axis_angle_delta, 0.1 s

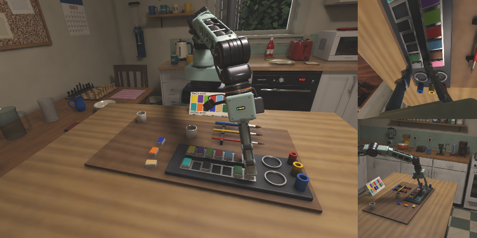R 763 273 60, 25 26 -93, -96 -3 -27, 38. Base. Camera 1168 230 383, -84 -30 -45, -32 95 -4

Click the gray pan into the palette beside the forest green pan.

position: 0.0 0.0 0.3; rotation: -0.99 0.15 0.00 0.1; gripper: 4.6
base: 0.0 0.0 0.0
